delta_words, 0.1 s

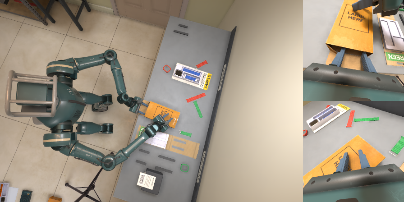R 124 1187 105, 62 62 49, 62 0 -79, 31. L -40 1225 158, 71 64 -29, -38 -1 -93, 50. Base. Camera 1243, 0 98 18, 100 0 0

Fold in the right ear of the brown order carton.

R left 1 down 17 near 1 tipnear 1 tipleft 2 L left 18 up 3 away 17 tipaway 1 tipleft 1 open 16 B500500500
